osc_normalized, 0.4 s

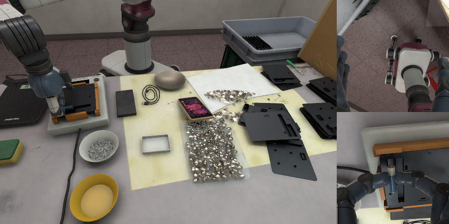R 298 -640 75, -5 4 -100, -79 61 6, 5, tips 0 -13 129, 23 91 137, 0 9 130, -23 91 138. L 500 209 323, 0 0 -100, 0 -100 0, 126, tips 0 76 145, 23 -74 147, 0 -74 147, -23 -74 147. Camera 787 -799 489, -38 59 -72, 82 57 4

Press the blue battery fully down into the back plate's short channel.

[0.000, 0.000, 0.000, 0.000, 0.000, 0.000, 0.99, 0.000, 0.000, 0.000, 0.000, 0.000, 0.000, 0.000, 0.000, 0.000, 0.000, 0.000, 0.000, 0.000, 0.000, 0.000, 0.000, 0.000, 0.000, -1.00, 0.000, 0.000, 0.000, 0.000, 0.000, 0.000, 0.000, 0.000, 0.000, 0.000, 0.000, 0.000]
